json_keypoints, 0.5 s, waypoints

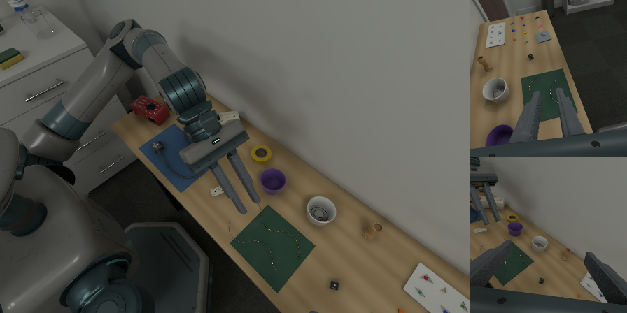R 336 -537 251, 75 48 -45, 57 -81 9, 128. L 388 -274 145, -8 -71 -70, -99 10 1, 26. Camera 244 -417 625, 36 42 -83, 71 -70 -5
{"right": {"points": [245.7, -594.8, 305.2, 293.6, -477.0, 244.1, 378.6, -597.3, 258.2]}, "left": {"points": [397.4, -189.5, 229.6, 365.0, -271.9, 145.3, 410.9, -276.6, 145.0]}}

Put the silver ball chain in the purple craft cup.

{"right": {"points": [245.7, -594.7, 305.2, 293.5, -476.9, 244.1, 378.6, -597.2, 258.4]}, "left": {"points": [368.1, -270.6, 166.4, 337.0, -347.0, 76.2, 382.9, -351.8, 76.2]}}
